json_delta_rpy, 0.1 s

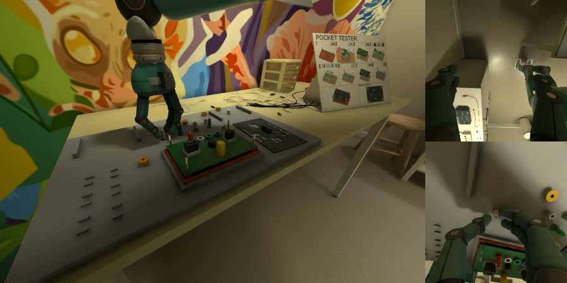R 519 -115 42, 0 0 -100, 34 -94 0, 15, tips 0 -17 146, 12 16 147, -12 16 147. L 338 506 386, 0 0 -100, 0 -100 0, 126, tips 0 75 145, 12 -74 147, -12 -74 147. Base. Head -31 31. Camera 174 -47 206, 73 -44 -51, -52 -86 0

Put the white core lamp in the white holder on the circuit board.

{"right": {"position": {"x": 0.1, "y": -0.1, "z": -1.0}, "grip": 0.08, "thumb": {"thumb_x": 0.0, "thumb_y": 4.3, "thumb_z": 0.0}, "index": {"index_x": 0.0, "index_y": -4.1, "index_z": 0.0}, "middle": {"middle_x": 0.0, "middle_y": -4.1, "middle_z": 0.0}}}
